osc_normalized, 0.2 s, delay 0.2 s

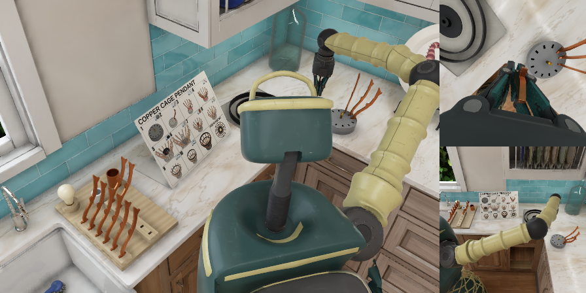R 846 -511 195, 3 -1 -100, -42 -91 0, 5. Base. Camera -445 258 1143, 72 -19 -66, -24 -97 1

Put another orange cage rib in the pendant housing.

[0.127, -0.298, -0.029, 0.002, 0.008, 0.045, 1.00, 0.000, 0.000, 0.000]
